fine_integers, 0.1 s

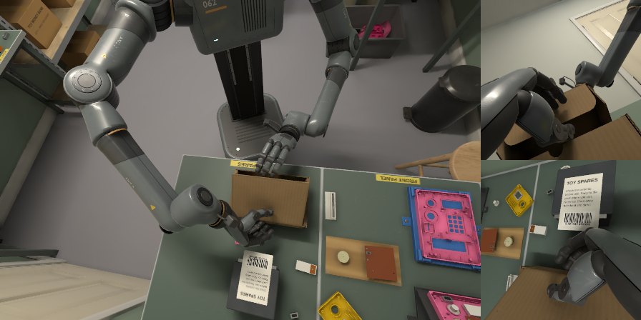R 678 -62 894, -16 85 -51, 71 -26 -66, 37, tips 17 20 123, 26 74 125, 6 74 125, -15 72 121. L 540 -39 916, 72 -66 -22, -21 9 -97, 37, tips 17 -20 123, 26 -73 124, 6 -73 124, -15 -77 119. Base. Camera 743 -69 1523, -38 -4 -92, 21 97 -13
67761,-6179,89362,-19159,-9080,-3089,3672,1690,2043,12326,2596,7353,12453,560,7376,12478,-1480,7167,12056,54001,-3905,91577,-9388,19245,-15971,3698,1721,-1966,12302,2591,-7302,12438,560,-7326,12447,-1532,-7700,11896,0,0,0

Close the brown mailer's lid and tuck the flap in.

67653,-6005,89344,-19128,-8990,-3014,3696,1702,2052,12329,2574,7318,12449,560,7325,12474,-1377,6487,11856,54201,-3994,91222,-9487,19396,-15950,3683,1736,-1922,12276,2616,-7310,12436,560,-7356,12405,-1439,-7032,11920,5,1,5
